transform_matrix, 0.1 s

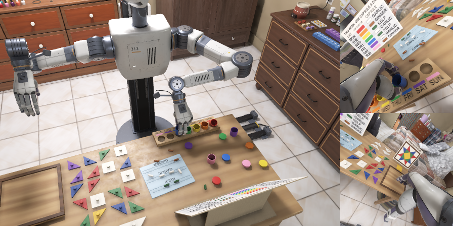R 354 -493 278, 0 0 -100, 100 0 0, 96, tips 15 -12 123, 21 106 124, 4 106 125, -13 107 122, -28 104 102. L 457 91 58, 0 0 -100, -100 -8 0, 28, tips 15 -25 124, 24 -69 126, 6 -67 125, -10 -43 56, -22 -42 51. Base. Camera 1266 -197 1025, -68 20 -71, 27 96 1
right matrix: 0.000 1.000 -0.001 0.354 1.000 0.000 0.000 -0.493 0.000 -0.001 -1.000 0.278; gripper: 0.096; thumb: 0.015 -0.012 0.123; index: 0.021 0.106 0.124; middle: 0.004 0.106 0.125; ring: -0.013 0.107 0.122; little: -0.028 0.104 0.102
left matrix: 0.075 -0.997 0.002 0.457 -0.997 -0.075 -0.003 0.091 0.003 -0.002 -1.000 0.058; gripper: 0.028; thumb: 0.015 -0.025 0.124; index: 0.024 -0.069 0.126; middle: 0.006 -0.067 0.125; ring: -0.010 -0.043 0.056; little: -0.022 -0.042 0.051
base: 0.000 0.000 0.000

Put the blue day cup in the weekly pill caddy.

right matrix: -0.001 1.000 -0.001 0.354 1.000 0.001 0.001 -0.493 0.001 -0.001 -1.000 0.278
left matrix: 0.075 -0.997 0.002 0.457 -0.997 -0.075 -0.003 0.091 0.003 -0.001 -1.000 0.056; gripper: 0.013; thumb: 0.017 -0.046 0.118; index: 0.022 -0.056 0.122; middle: 0.006 -0.058 0.121; little: -0.021 -0.042 0.051
